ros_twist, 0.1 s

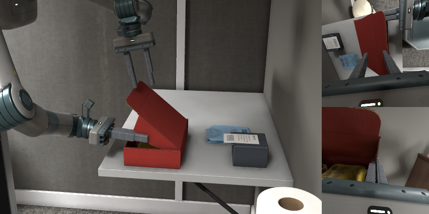R 554 -138 100, 99 -5 -10, -5 -100 -5, 2. L 529 -8 246, 20 0 -98, -98 1 -20, 48. Base. Camera 768 -1348 634, -13 94 -33, 99 13 0

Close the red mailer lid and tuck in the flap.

right_twist: {linear: {x: 0.000, y: 0.000, z: 0.000}, angular: {x: 0.00, y: 0.00, z: 0.00}}
right_gripper: {position: 0.004}
left_twist: {linear: {x: -0.001, y: 0.003, z: -0.019}, angular: {x: 0.00, y: 0.00, z: 0.00}}
left_gripper: {position: 0.048}
cmd_vel: {linear: {x: 0.000, y: 0.000}, angular: {z: 0.00}}
